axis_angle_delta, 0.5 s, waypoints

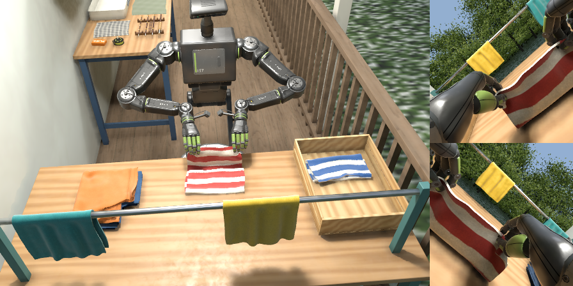R 539 -90 899, 60 4 -80, 78 17 60, 0, tips 20 55 120, 21 70 124, 4 54 126, -12 58 122, -28 60 109. L 540 97 900, 60 -5 -80, -78 18 -60, 0, tips 20 -55 122, 20 -68 125, 4 -45 124, -13 -52 121, -27 -54 109. Base. Camera 1867 -48 2119, -75 3 -66, 6 100 -3

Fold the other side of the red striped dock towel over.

right position: 5.5 -0.1 0.3; rotation: 0.03 1.00 0.01 9.6; thumb: 0.0 2.5 -1.6; index: -0.1 -1.5 -0.4; middle: 0.0 -1.3 -0.7; ring: 0.0 0.0 0.0; little: 0.0 0.0 0.0
left position: 5.7 -0.1 0.3; rotation: 0.00 1.00 0.00 9.6; thumb: 0.0 -2.8 -1.8; index: 0.0 1.7 -0.5; middle: 0.0 0.9 -0.5; little: 0.0 0.0 0.0
base: 0.0 0.0 0.0
